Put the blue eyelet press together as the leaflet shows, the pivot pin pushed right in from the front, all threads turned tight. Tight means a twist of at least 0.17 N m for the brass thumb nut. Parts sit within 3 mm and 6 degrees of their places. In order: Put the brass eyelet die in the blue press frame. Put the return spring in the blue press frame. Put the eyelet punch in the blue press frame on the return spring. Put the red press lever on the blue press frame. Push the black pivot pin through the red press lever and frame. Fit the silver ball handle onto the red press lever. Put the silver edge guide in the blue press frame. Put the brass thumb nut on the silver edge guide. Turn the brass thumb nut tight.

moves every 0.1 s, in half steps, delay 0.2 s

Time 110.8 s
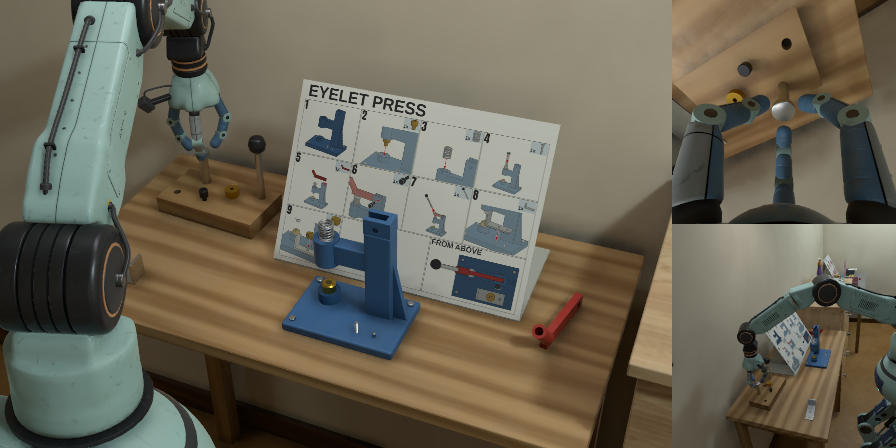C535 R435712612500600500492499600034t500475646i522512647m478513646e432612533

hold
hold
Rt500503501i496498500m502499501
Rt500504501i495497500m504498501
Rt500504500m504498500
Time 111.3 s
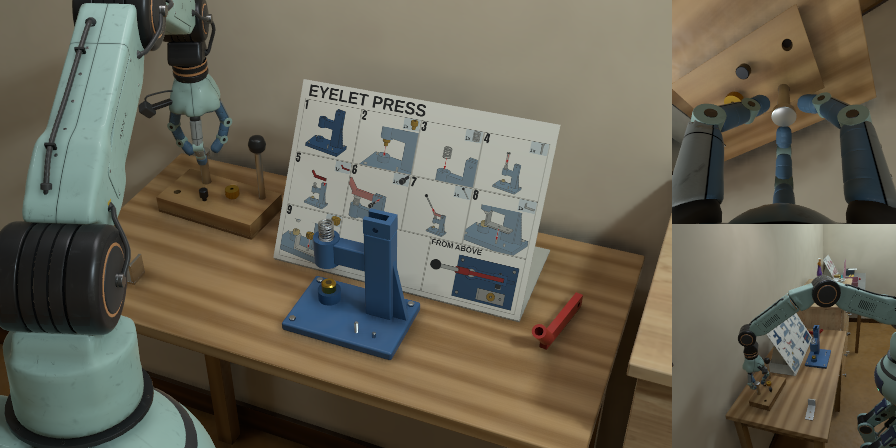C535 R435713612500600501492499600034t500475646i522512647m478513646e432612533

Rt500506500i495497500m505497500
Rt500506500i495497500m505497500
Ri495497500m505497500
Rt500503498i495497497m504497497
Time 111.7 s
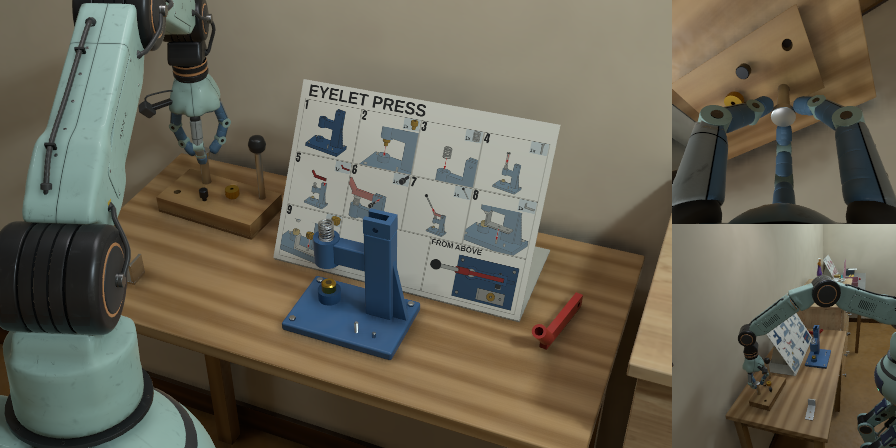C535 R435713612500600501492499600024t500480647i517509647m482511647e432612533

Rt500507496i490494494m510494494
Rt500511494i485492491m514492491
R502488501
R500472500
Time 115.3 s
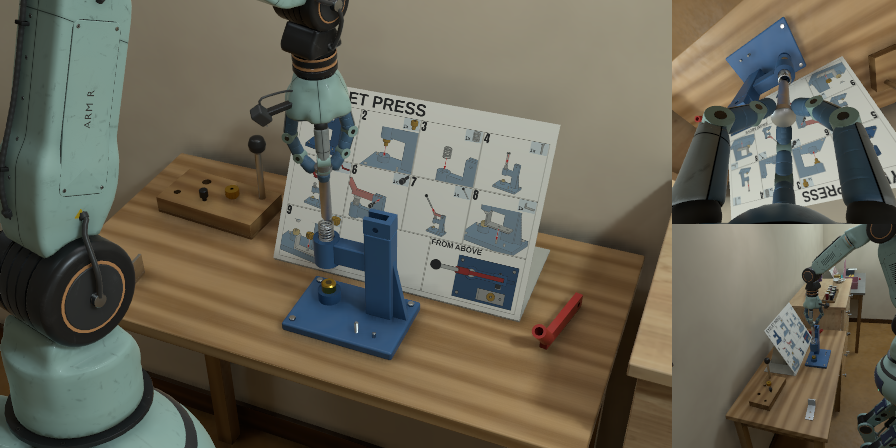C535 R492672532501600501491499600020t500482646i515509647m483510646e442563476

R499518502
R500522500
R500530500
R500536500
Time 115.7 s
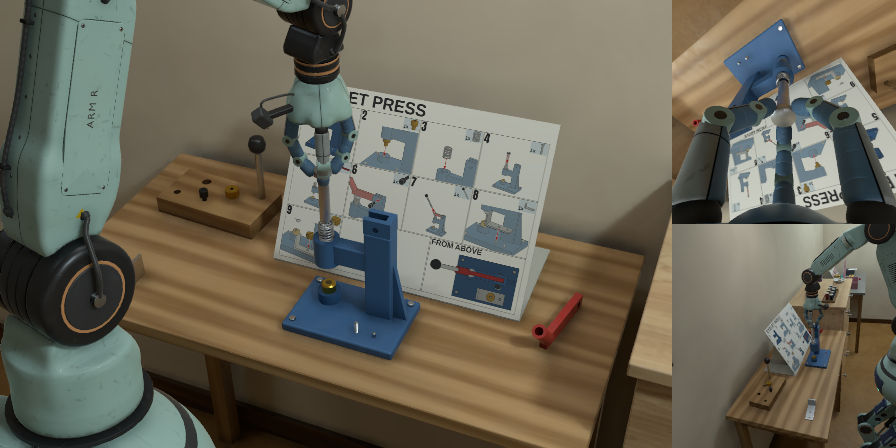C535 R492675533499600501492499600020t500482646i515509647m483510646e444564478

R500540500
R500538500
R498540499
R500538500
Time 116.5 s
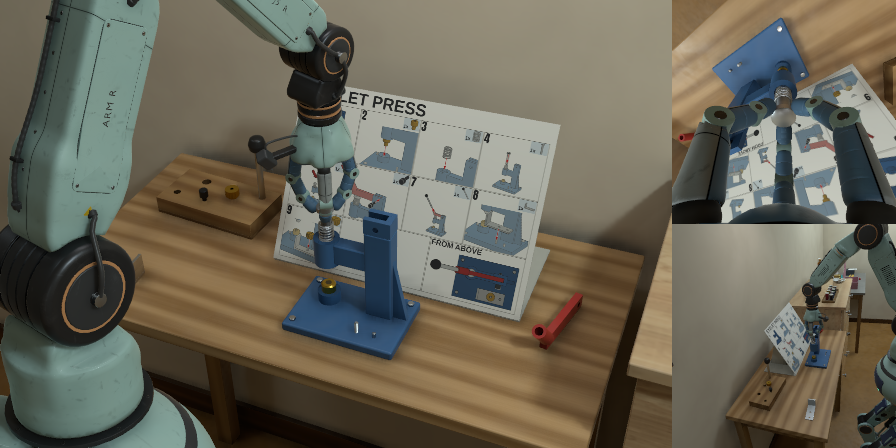C535 R492692533499600501492499600020t500482646i515509647m483510646e450569486

R500508500
R500502500
hold
hold
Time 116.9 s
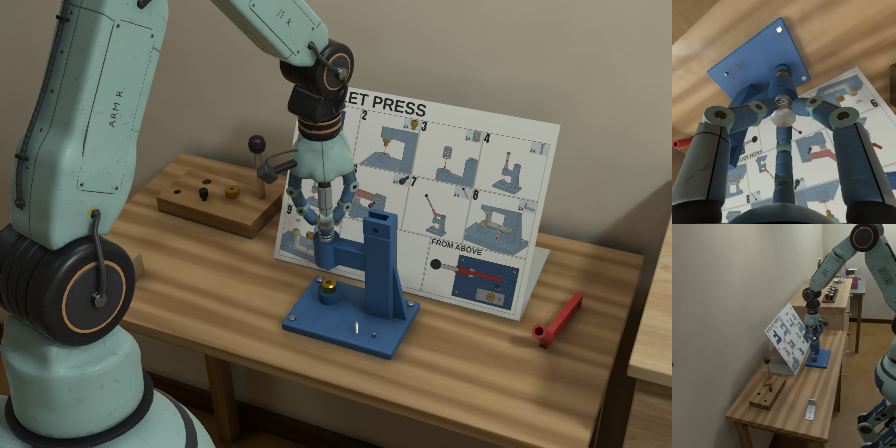C535 R492696533499600501492499600020t500482646i515508646m483510646e451570487

Rt500505497i493496496m507497497
Rt500499500i499500500m501500500
Rt500498500i502501500m498501500
Rt500496500i503502500m496502500
Rt500495500i506504500m495503500
Rt500495500
Rt500497500m498501500
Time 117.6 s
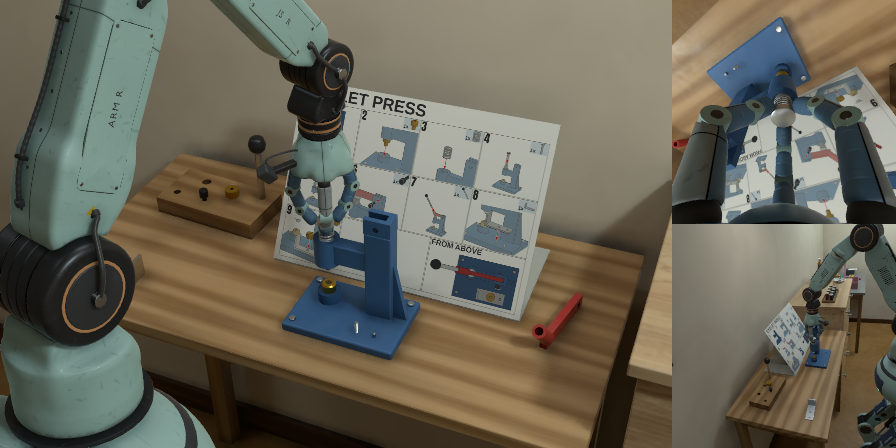C535 R492696533499600501492499600028t500478646i518510647m480512646e451570487

Rt500499500i501501500
R500492500
R500476500
R505456498
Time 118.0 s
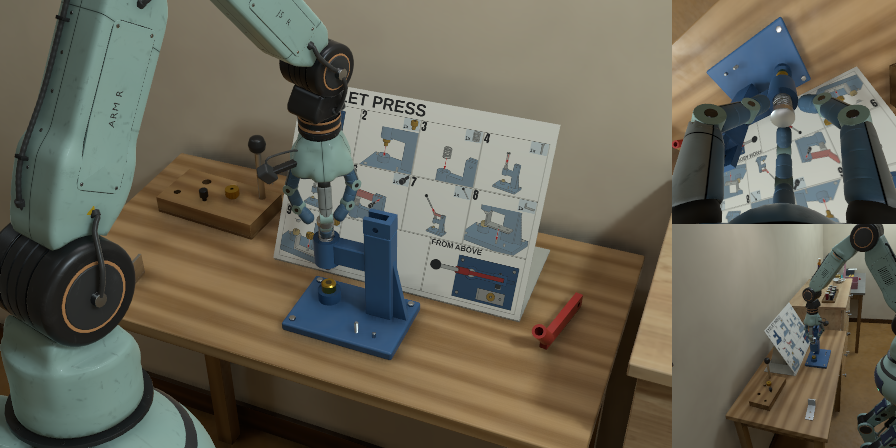C535 R491695533499600501492499600034t500475646i522513647m478513646e451570487

R512436495500496500500
R534432489498490499500
R564440481498482499500
R588460474499478502500
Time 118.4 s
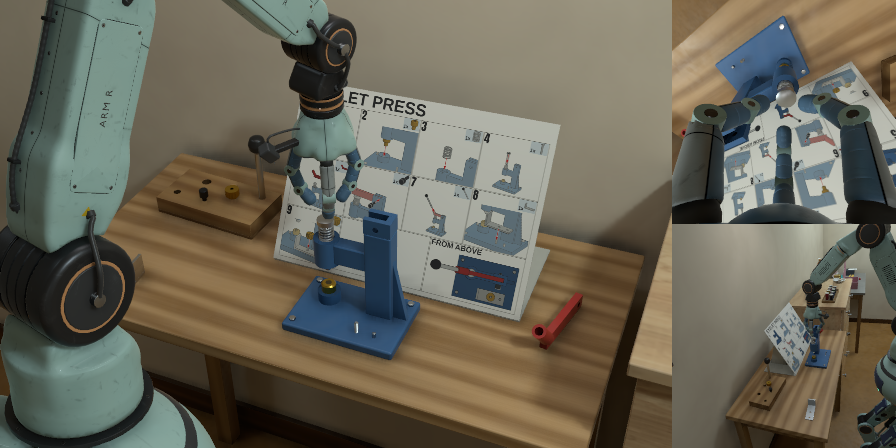C535 R495683532499600501488499599034t500475646i522513647m478513646e448566481

R600478469499474502500
R602494470498472499500
R601508472499472497500
R600520474501472498500
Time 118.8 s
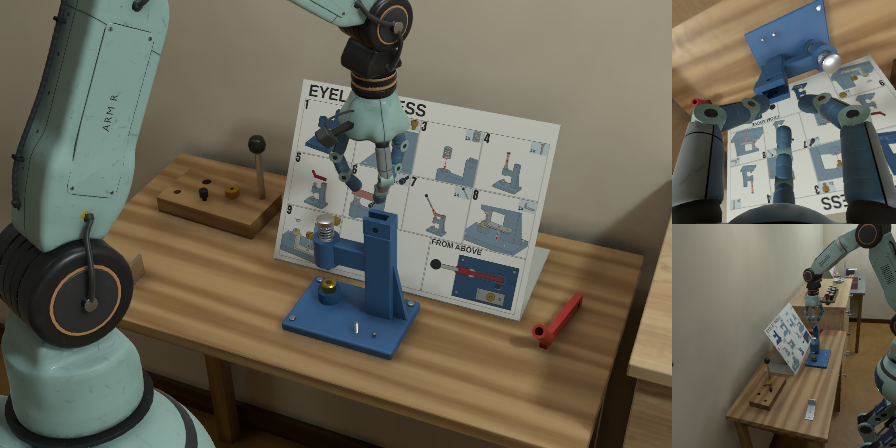C535 R515677526498600500470499595034t500475646i522513647m478513646e456569481

R599532475500472500500
R597544479498472499500
R593552481499472497500
R590556482499472497500
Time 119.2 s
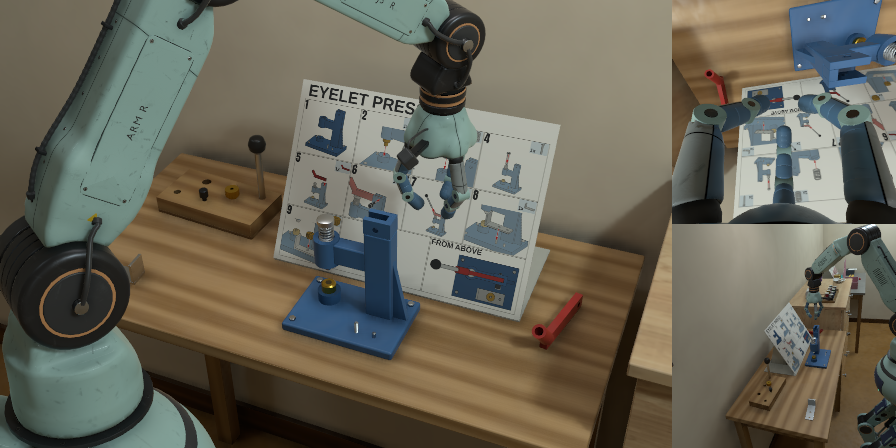C535 R537683520498600500451499587034t500475646i522513647m478513646e471578484

R587560485501474498500
R588564486501474498500
R587564485499474497500
R581570486499474497500
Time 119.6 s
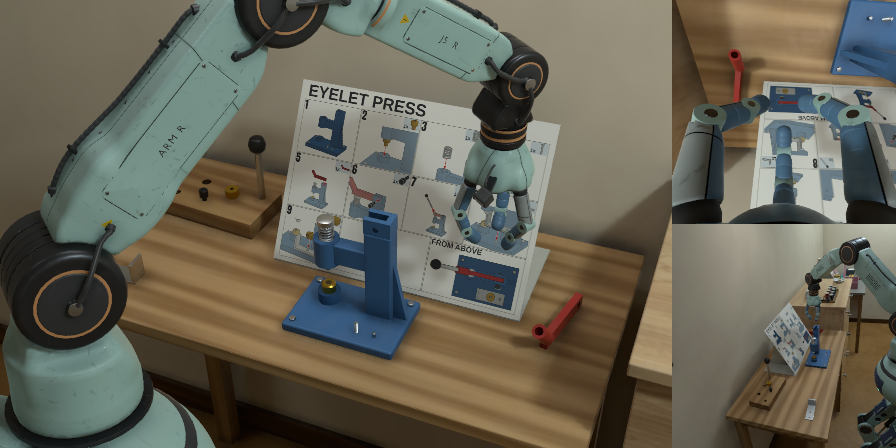C535 R556696517498600500434499575034t500475646i522513647m478513646e487592485

R573576489501478498500
R558582491502484497500
R538584494502488497500
R522574498
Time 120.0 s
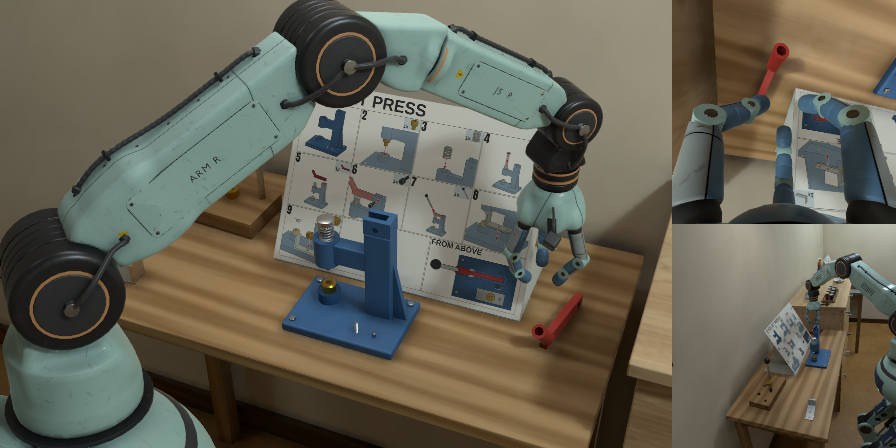C535 R572712514498600500423499563034t500475646i522513647m478513646e500610485

R509556500501498498500
R502536501
hold
hold
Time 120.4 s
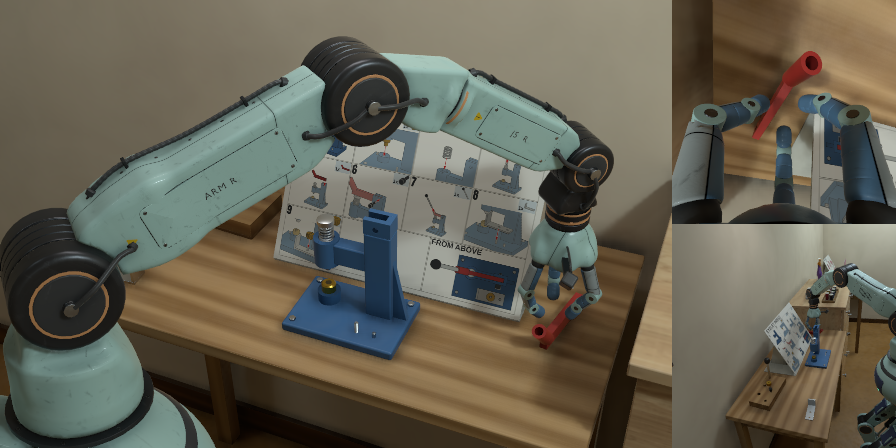C535 R575724513499600500421499561034t500475646i522513647m478513646e504619486

hold
hold
R503510506
R506520510
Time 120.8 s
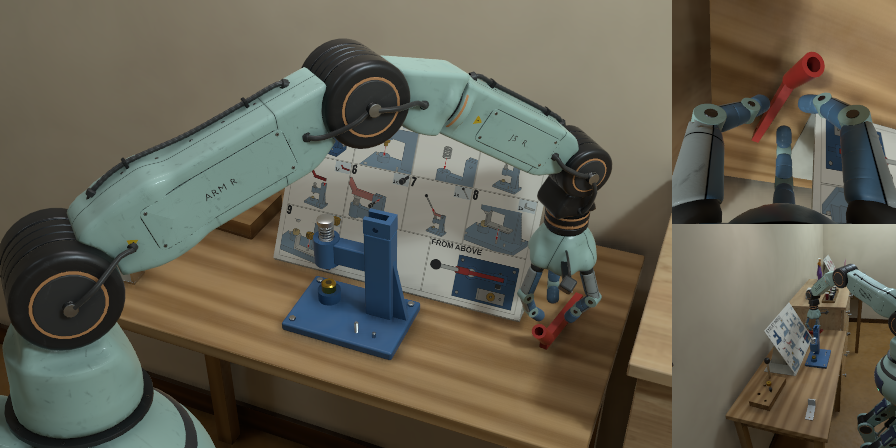C535 R574724513499600500421499561034t500475646i522513647m478513646e504619486

R506530510
R505536507
R502530504498498499500
R500522500
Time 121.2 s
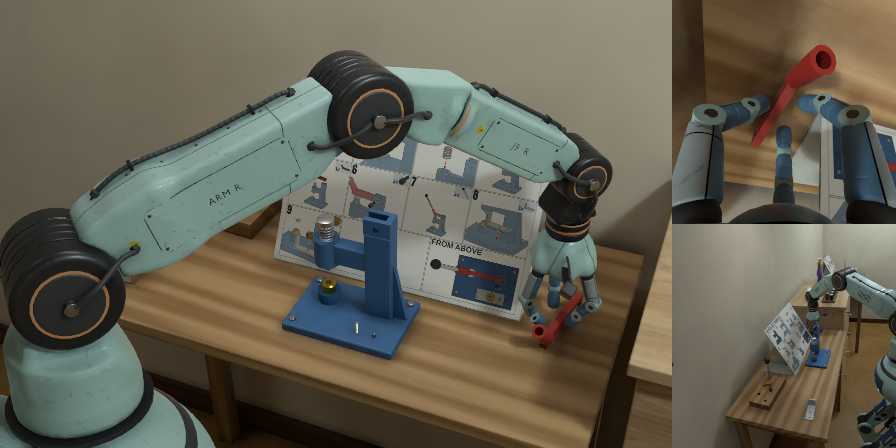C535 R576730515499600500421499561034t500475646i522513647m478513646e505625487

R500510500500500500500
hold
hold
hold
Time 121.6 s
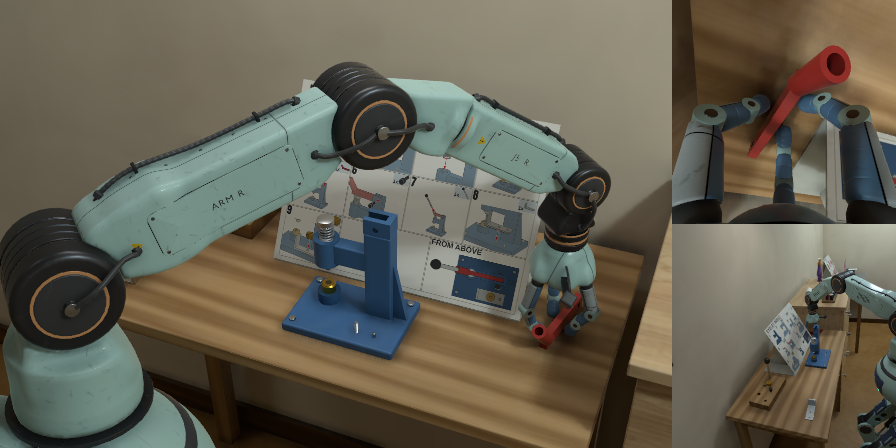C535 R576733515499600500420499561034t500475646i522513647m478513646e506627487

Rt500505500i495497500m504498500
hold
Rm504498500
Rt500505500i495497500m504498500
Ri495497500m504498500
Rt500504500i495497500m504498500
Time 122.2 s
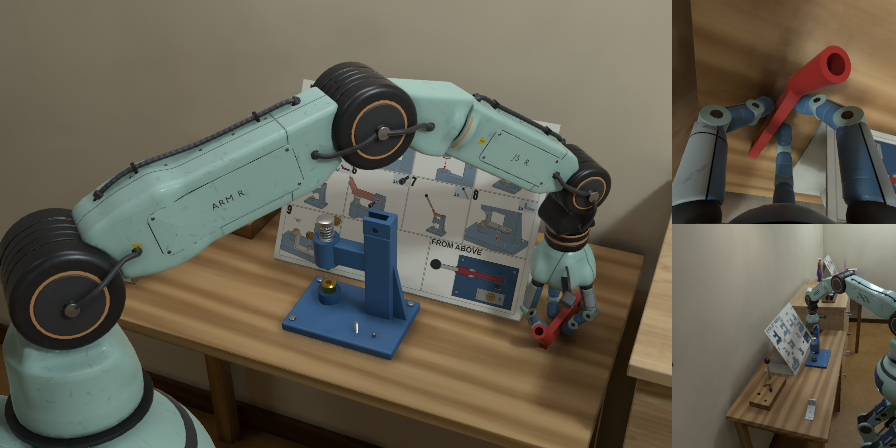C535 R576733515499600500420499561025t500480646i517510647m482511646e506627487

Rt500499500i495497500m504497500
Rt500499500i499499499m504497500
Rm504497500
Rm505497500
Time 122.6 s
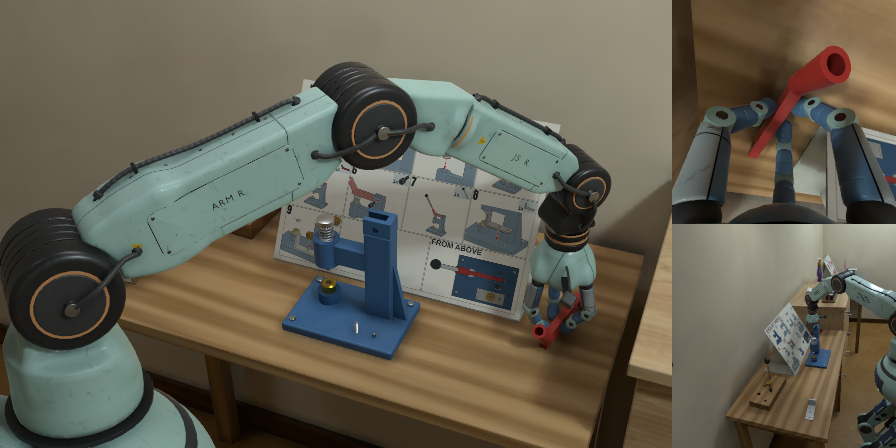C535 R576733515499600500420499561017t500482647i513508648m486509647e506627487

Rm505497500
Rm506496499
Rm506496499
Rt500504498i496497498m506496496
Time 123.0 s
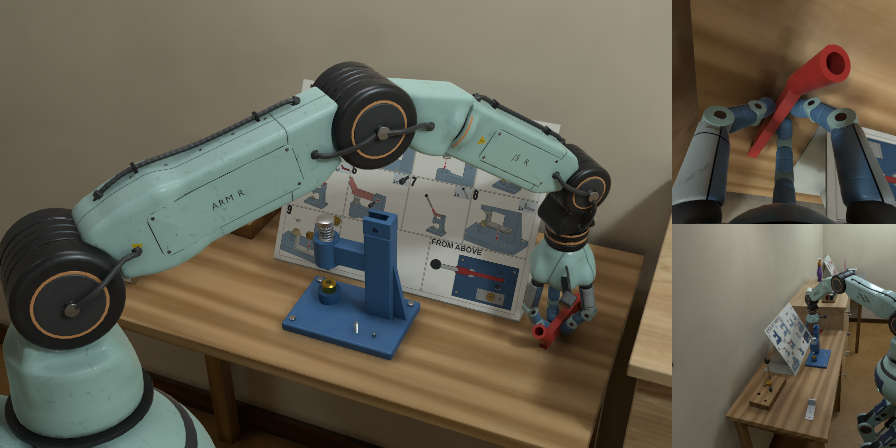C535 R576733515499600500420499561015t500481647i513508646m489507648e506627487

Rt500513494i486492492m514490490
Rt500520490i478487485m521485483
R500492500t500522488i479487484m521484482
R500476500t500522488i483488487
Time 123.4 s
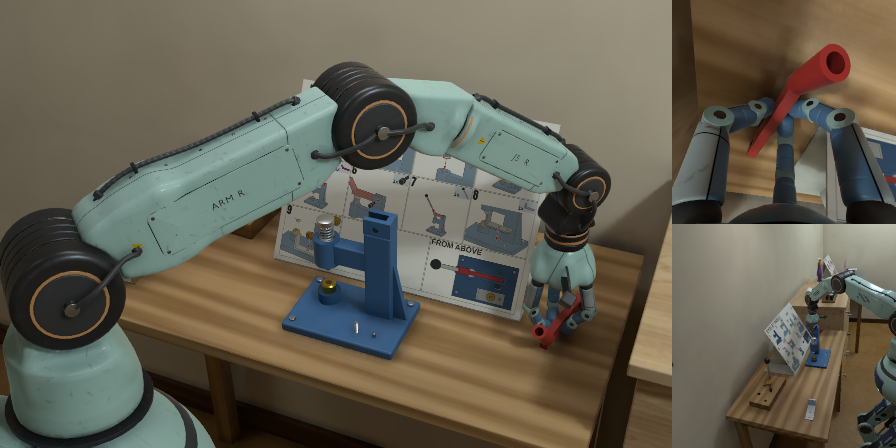C535 R576733515499600500420499561007t500482646i508506644m495505645e506627487

R497452501501502498500i481488485m519484484
R493428501500506500500
R484410500500514500500
R473400499500524500500
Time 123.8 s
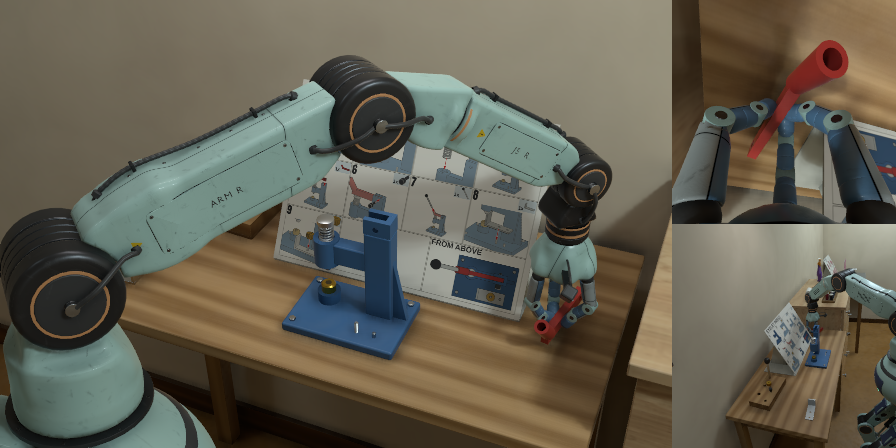C535 R575726515500600500421500561005t500483646i507505643m496505645e504620487

R458402497500534500500
R446406497500544500500
R436410499499554502500m518483484
R430414497499560502500
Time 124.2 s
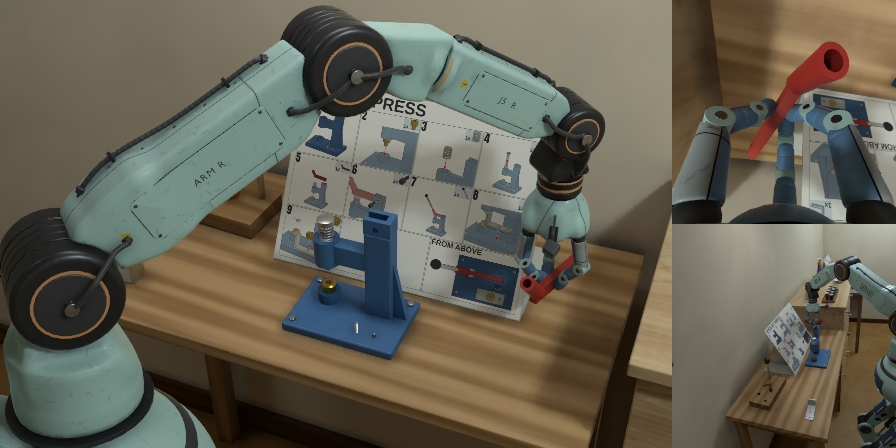C535 R569706515500600500435500576005t500483646i506505643m496505645e495602485

R427420500499560502500
R423426502499558502500
R418432507499556502500m517482485
R414438514499552502500
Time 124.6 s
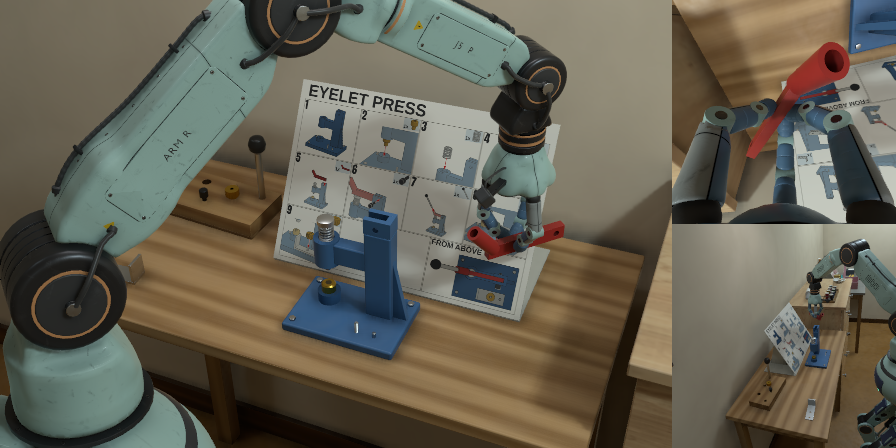C535 R553688515500600500474500596005t500483646i506505643m495505645e480584483

R410448518499546502500
R404456524499540502500
R401466529500536500500
R402478534502530501500
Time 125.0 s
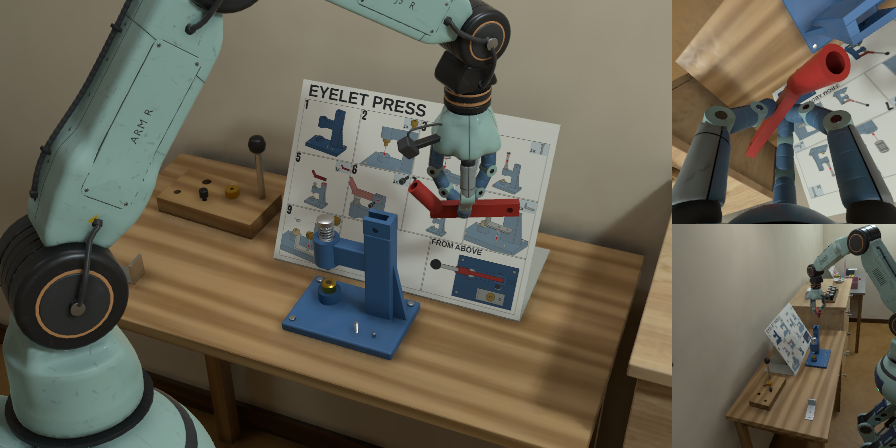C535 R534676518500600500511500599005t500483646i506505643m495505645e464572480

R400484538501526503500
R399488540501522503500t501522488m516481485
R408502537499520502500
R415522532499518502500
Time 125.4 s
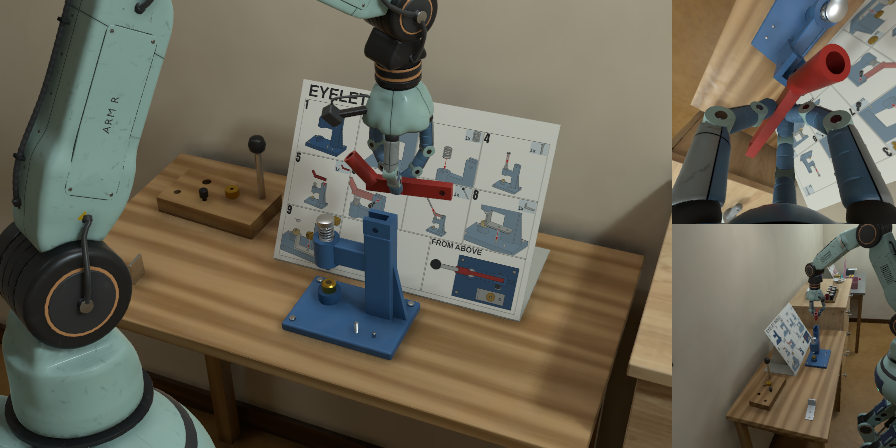C535 R513672525500600500532500595005t500483646i506505643m495505645e451566478

R438538525501512503500
R469546515502506501500
R490540506
R497524501
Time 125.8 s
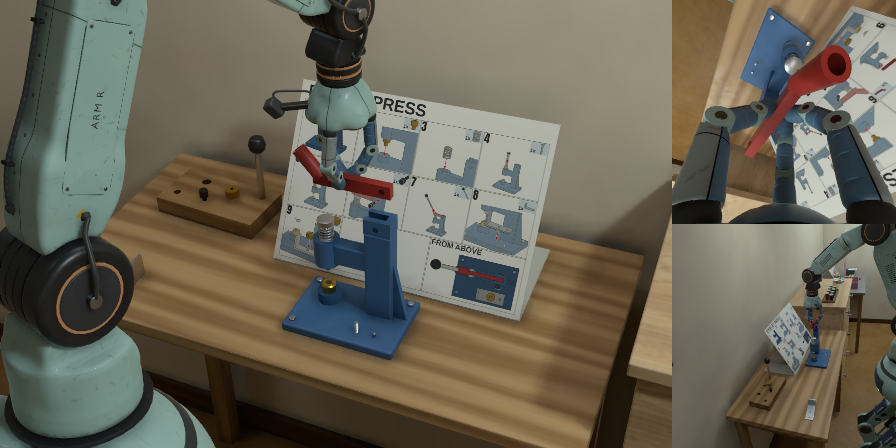C535 R497677531500600500542500591005t500483646i506505643m495505645e447566480

R500508500
Rt501522487m515481485
hold
hold
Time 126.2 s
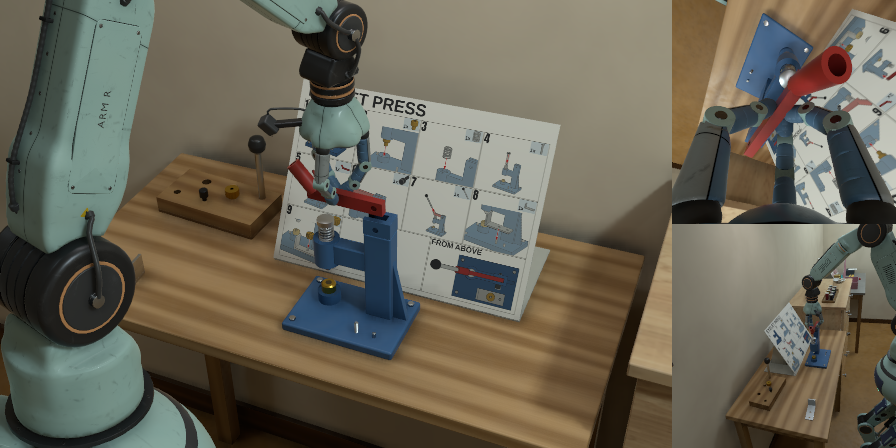C535 R497682532500600500542500591005t500483646i505505643m495504645e448567481

R500500500499500502500
R500502500499498502500
R501502503496496502500t501522487i483488486m515480485
R501502503496494502500t501522487
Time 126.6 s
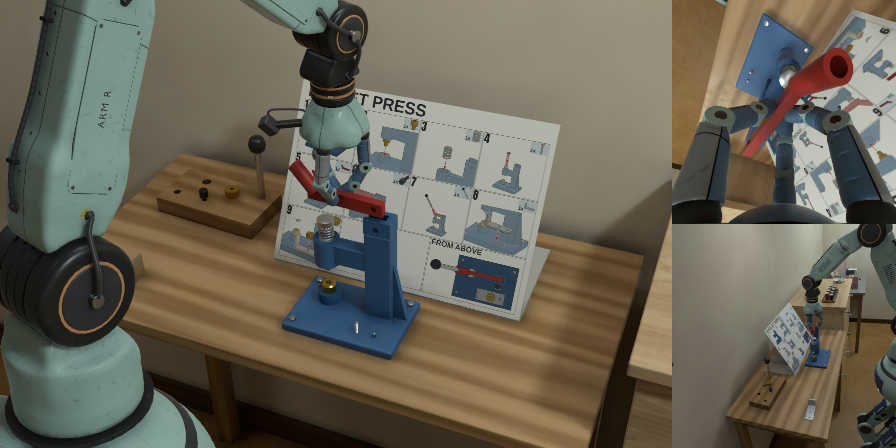C535 R497682532499600500542500591005t500483646i505505643m494504645e449567482

R501504503497494501500t501523487
R502506501497496501500t501523487
R502506501t501523487
R500508500t501523487
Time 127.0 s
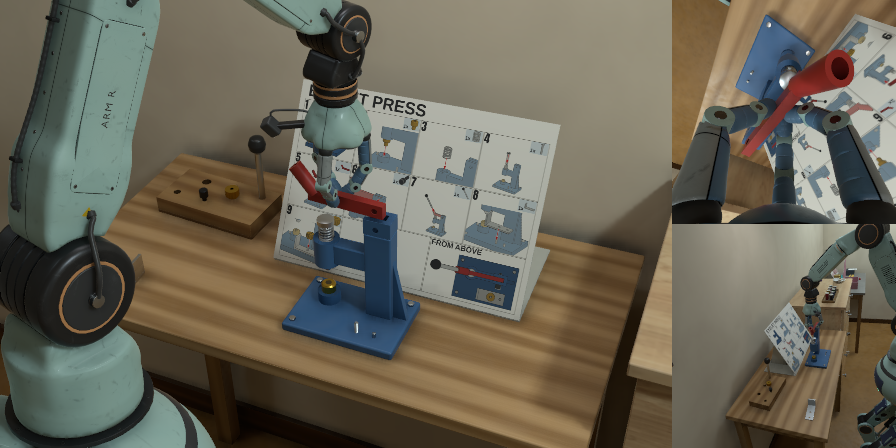C535 R497684532498600498539503592005t500482646i505505643m494504646e450568484

R500508500t501523487m515481486
R500510500t501523487
R500510500t501523487
R500510500t501523487
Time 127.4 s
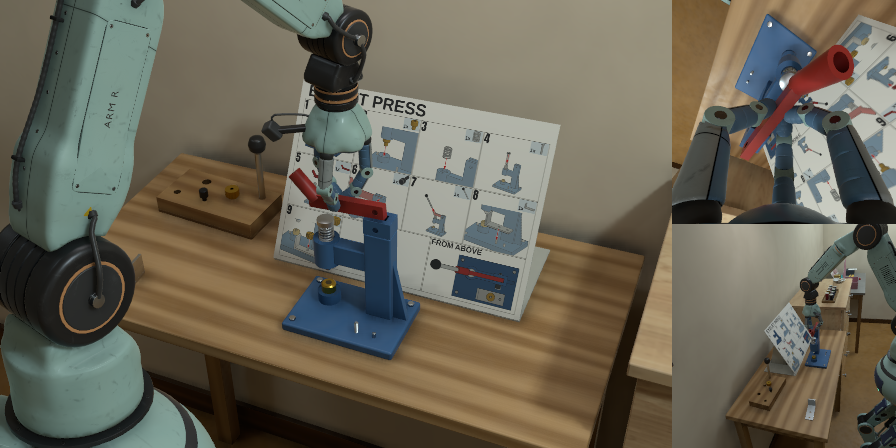C535 R497686532498600497538504592005t500482646i504505643m494504646e451569485

R500510500t501523487m514481486
R501510498t502523487
R501510498t502523487
R500498500t502523486
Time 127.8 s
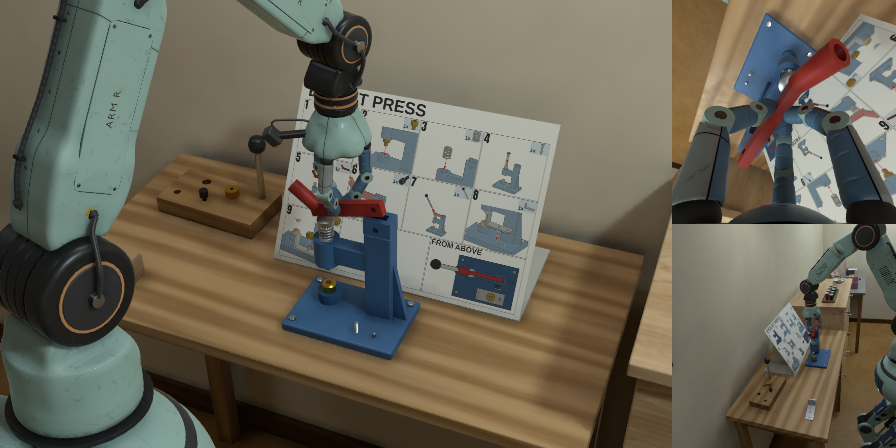C535 R497688532498600497538503592005t500482646i504505643m494504646e452569485

Rt502523487
Rt502523486
Rt502523486
Rt502523486
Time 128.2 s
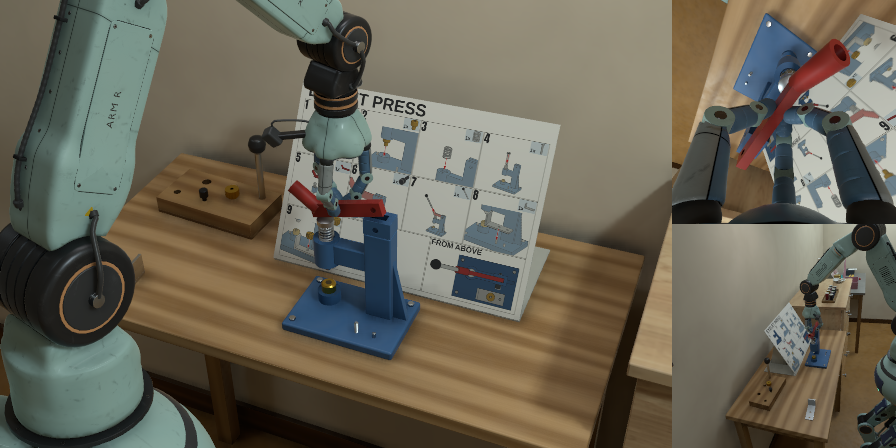C535 R497688532498600497538504592005t500483646i504505642m494504646e452569485

Rt502523487
R501498498t502523487
R501492498t502523487m514481487
R500488500t502523487
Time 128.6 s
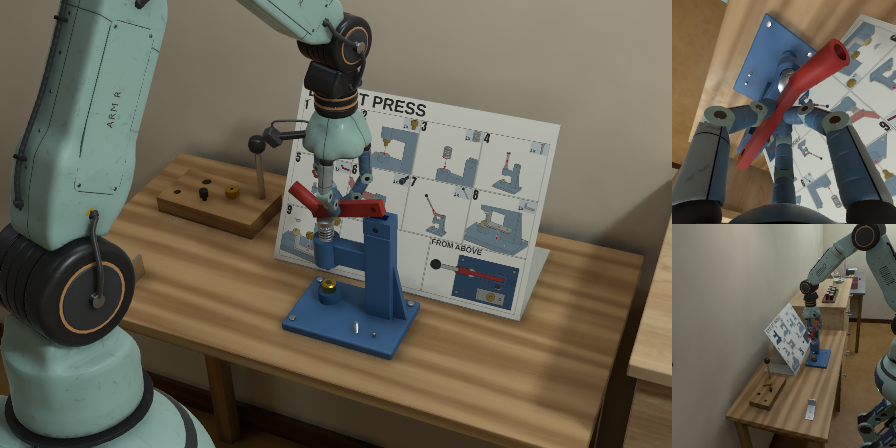C535 R497688532498600497538503592005t500483646i504505642m494504646e451569485

R500490500t502523487
R500492500t502523486m514481486
Rt502523486i486488488
Rt502523486m515482486
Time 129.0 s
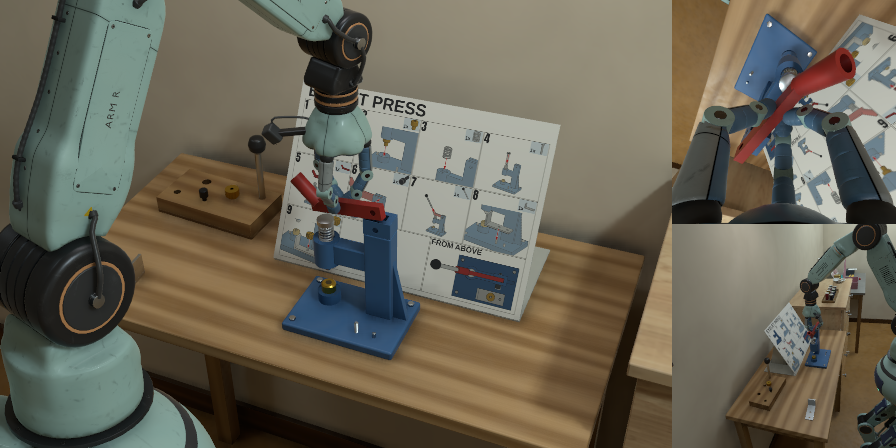C535 R497686532498600497538504592005t500482646i502505642m492503646e451569485

Rt502524486
Rt502524486
Rt502524486i487487488m516483486
R500498500501498503500t502524486
R500496500502496504500t502524486i488487488
R500496500502494504500t501524486
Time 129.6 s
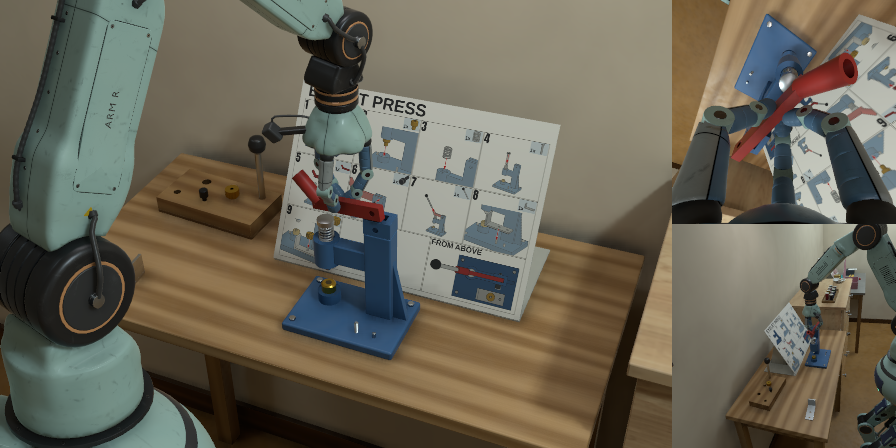C535 R497686532498600497538503592005t500482646i502505642m492503646e451569485

R498496499502494504500t501524486i488486488
R500496500502496504500t501524486m516484487
R501496498502496504500t501524486
R501496498502496504500t501524486
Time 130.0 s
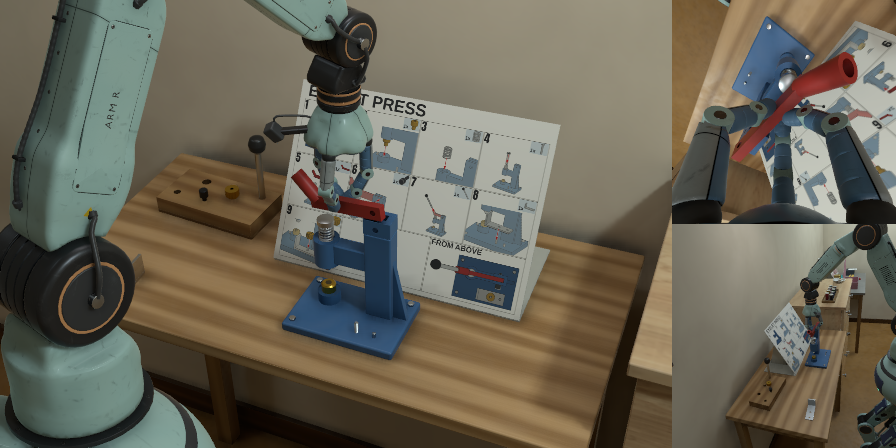C535 R497685532495600499534503594005t500482646i502505642m492503646e451569484

R500496500502496504500t501524486
R500496500502494504500t501524486i488485488
R500496500502494504500t501524486m515485487
R500496500502496504500t501524486
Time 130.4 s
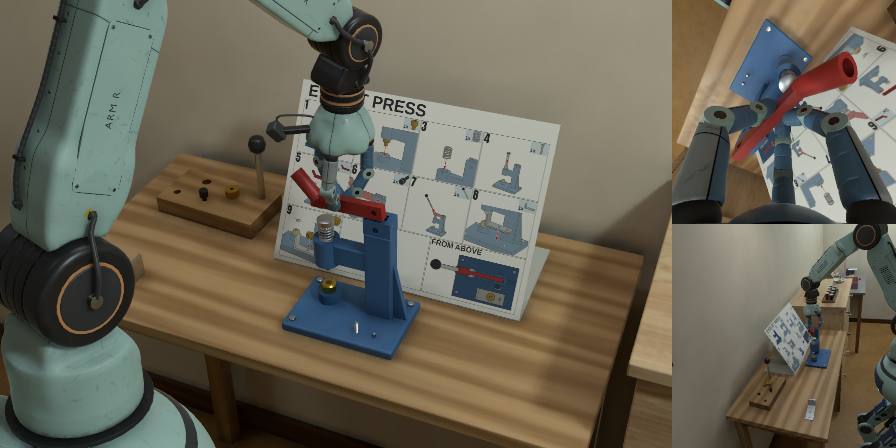C535 R497685532492600501532502595005t500482646i502505642m492503646e452569484

R500496500502496504500t501524486
R500496500502496504500
R498496499502496504500
R498498499502496504500
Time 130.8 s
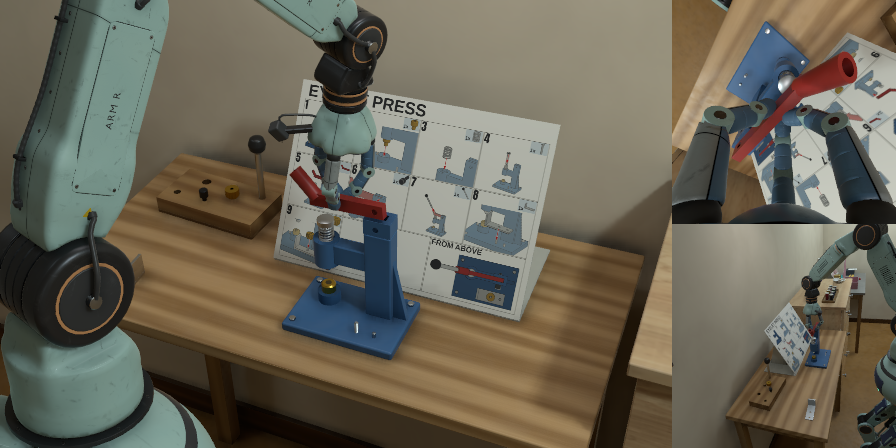C535 R497684532490599503528500596005t500482646i502505642m492503646e453569483

R500498500502496504500t501524486i489484487m515486488
R500496500502494504500
R500496500502494504500
R500496500502496504500
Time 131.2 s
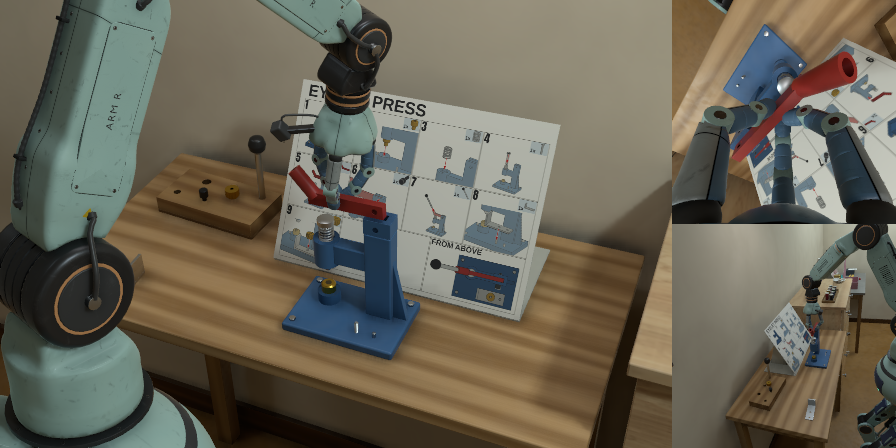C535 R497684532487599504525499597005t500482646i502505642m492503646e453569483

R500498500502496504500
R501502498
R501506498501498503500t501524486i489483487m515487489
R500508500
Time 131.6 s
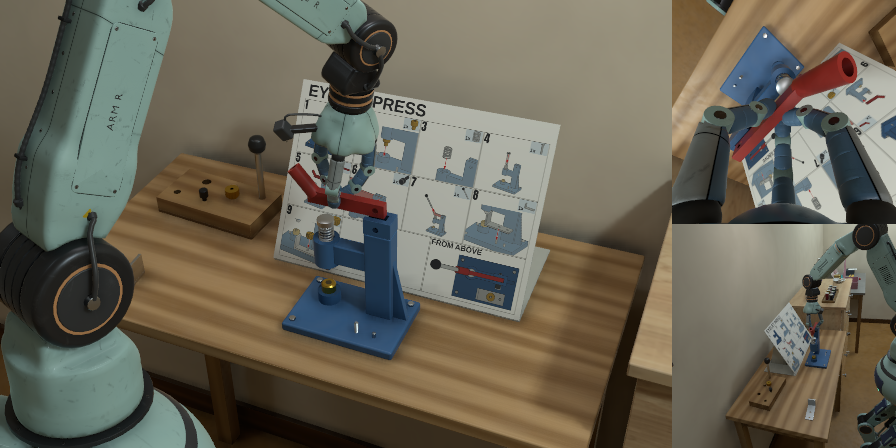C535 R497684532484599506522498598005t500482646i502505641m492503646e454569483

R500508500
R500508500
R500510500
R500510500t501524486i489482487m515488489
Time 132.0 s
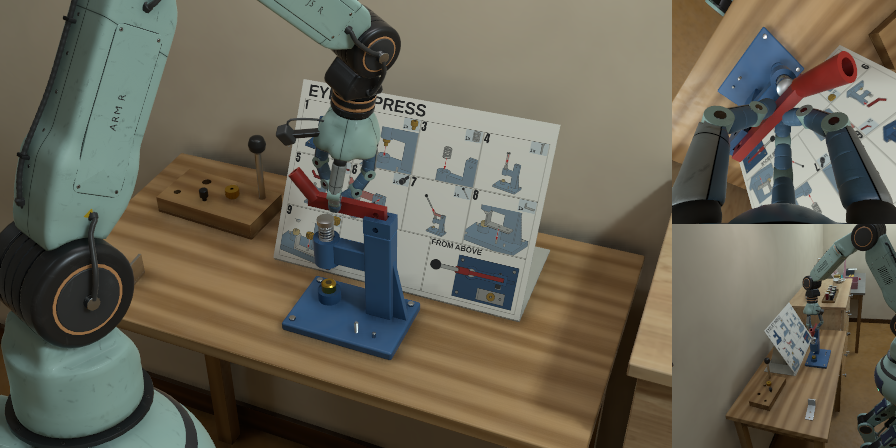C535 R497686532483598506521498598005t500482646i502505642m492503646e455570484

R500510500
R501508498
R501508498
R501508498
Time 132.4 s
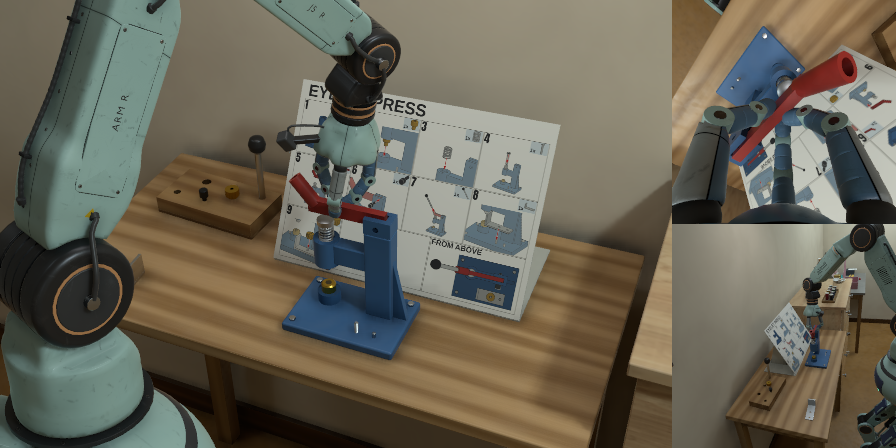C535 R497688532483598506521498598005t500482646i502505642m492503646e456571485

R503508499t501524486i489481486m515489490
R503504499
hold
hold
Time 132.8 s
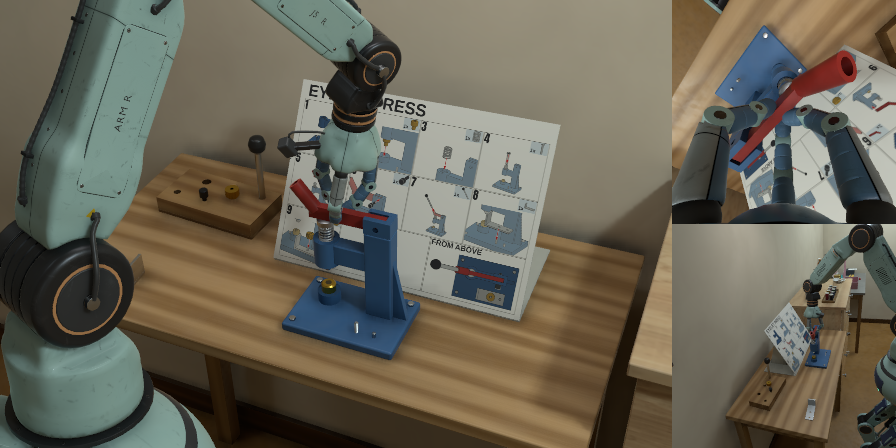C535 R497690532483598506521498598005t500482646i502505642m492503646e457572486

hold
R500498500500502500500t501524486i490480486
hold
hold
R501500503
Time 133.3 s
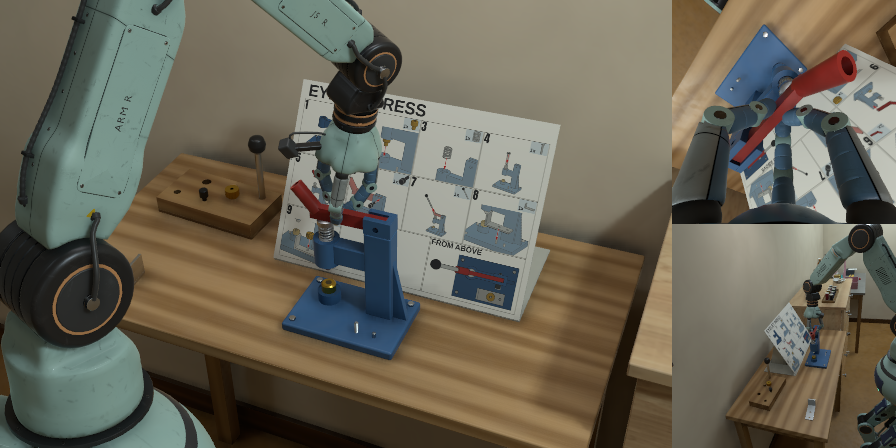C535 R497690532483598506522498598005t500482646i502505642m492503646e457572486

R501500503500502500500i490479486m514490491
hold
hold
Rt500519490i490486489m511493493
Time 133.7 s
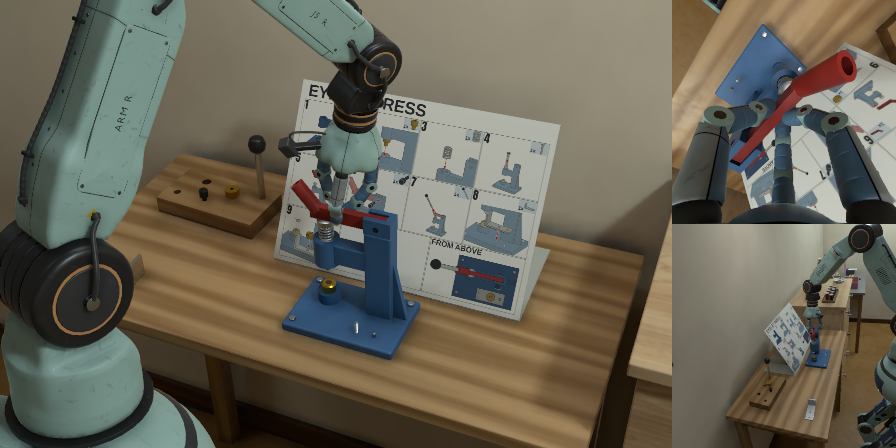C535 R497690532483598506523498597005t500482646i502505642m492503647e457572486

Rt500507497i497495497m504497498
Rt500499500i501500500m499500500
Rt500497500i503501500m497501500
Rt500495499i504502500m496502499
Rt500490500i515506503m488508500
Rt500491500i520507504m489508500
Rt500497501i516505504
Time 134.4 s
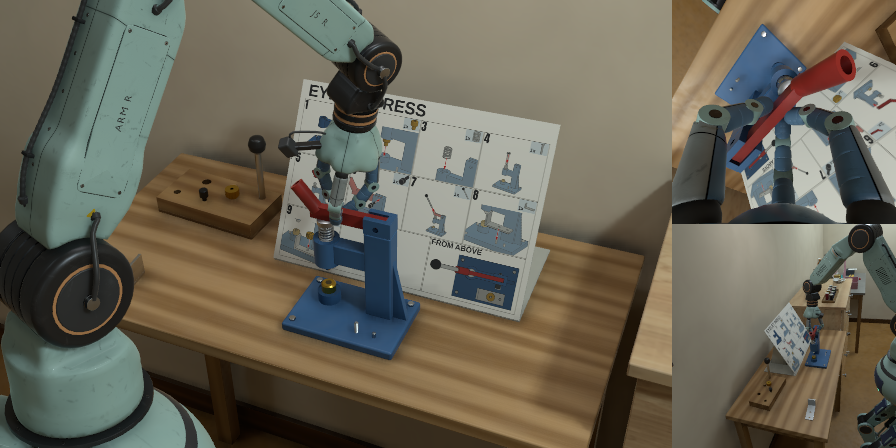C535 R497690532483598506523498597016t500476646i507508642m487506646e457572486

R500498500t500503500i508502502
R500484500
R500466500
R498442503501502498500t500501500
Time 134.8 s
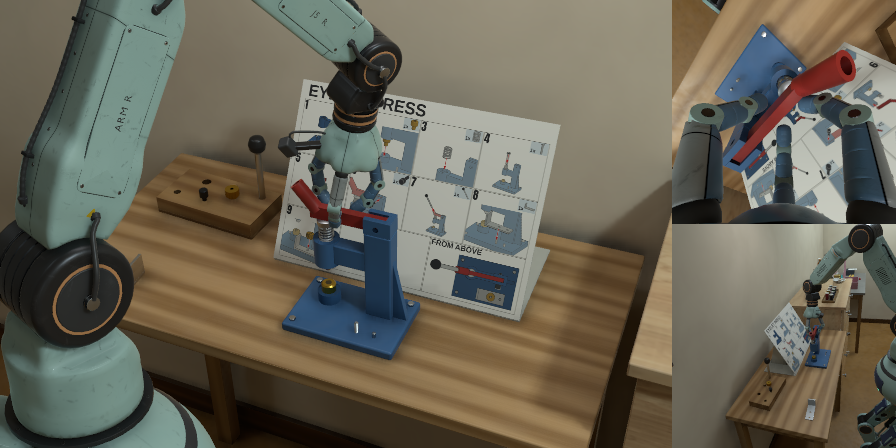C535 R497689532483598506523498597034t500474646i522513646m479512647e457571485

R491424511499506497500
R473424531497512498500
R456438553497520498500
R443468573495526497500
